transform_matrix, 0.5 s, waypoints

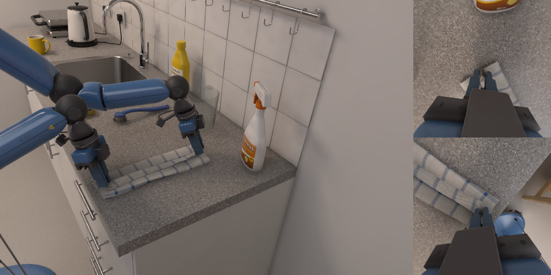R 503 161 31, 26 1 -97, 0 -100 -1, 8. L 727 395 30, 35 3 -94, 9 -100 0, 16. Camera 878 -470 631, -12 84 -53, 98 19 7
right matrix: 0.965 0.003 0.262 0.503 0.001 -1.000 0.006 0.161 0.262 -0.005 -0.965 0.031; gripper: 0.008
left matrix: 0.933 0.086 0.349 0.727 0.082 -0.996 0.028 0.395 0.350 0.003 -0.937 0.030; gripper: 0.016

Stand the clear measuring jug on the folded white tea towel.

right matrix: 0.965 0.006 0.261 0.463 0.005 -1.000 0.006 0.181 0.261 -0.005 -0.965 0.039; gripper: 0.021
left matrix: 0.959 0.098 0.264 0.708 0.093 -0.995 0.032 0.439 0.266 -0.007 -0.964 0.039; gripper: 0.021
